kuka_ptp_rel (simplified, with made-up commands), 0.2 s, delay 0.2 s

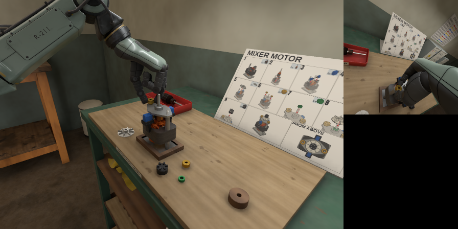R joints -22 15 108 -21 -91 32, 619 156 157, 0 1 -100, 96 -27 0, 5, tips 19 39 148, 22 73 150, 8 54 76, -13 51 67. Torso joints 726. Camera 524 -346 350, 27 86 -43, 96 -29 2

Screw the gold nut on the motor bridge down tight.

PTP_REL {A1 -0.24, A2 0.04, A3 -0.28, A4 -0.47, A5 -0.04, A6 0.93}
GRIP(0.0)
SET_thumb({thumb_x -0.6, thumb_y -2.3, thumb_z 1.2})
SET_index({index_x -0.1, index_y 0.9, index_z 1.6})
